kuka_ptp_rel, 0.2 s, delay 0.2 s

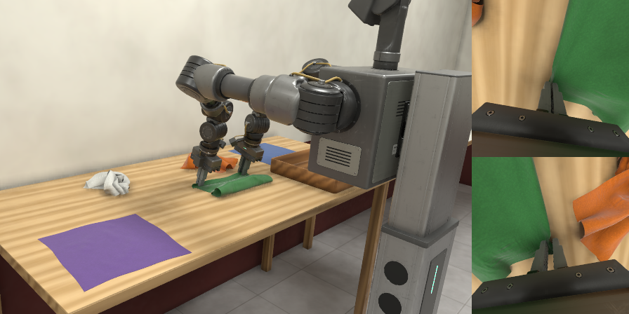R joints 95 8 -122 81 -55 -5 -106, 619 -103 817, 26 1 -97, 97 1 26, 11. L joints 96 8 -124 82 -54 -4 75, 619 114 817, 26 1 -97, -97 -1 -26, 2. Torso joints 704. Base. Camera -481 1079 1346, 67 -69 -28, -70 -71 7

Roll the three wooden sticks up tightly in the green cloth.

R: PTP_REL {A1 -0.02, A2 -0.16, A3 -0.01, A4 -0.46, A5 0.02, A6 0.24, A7 -0.22}
R: GRIP(15.0)
L: PTP_REL {A1 -0.08, A2 -0.05, A3 -0.04, A4 -0.38, A5 0.08, A6 0.15, A7 -0.26}
L: GRIP(14.9)
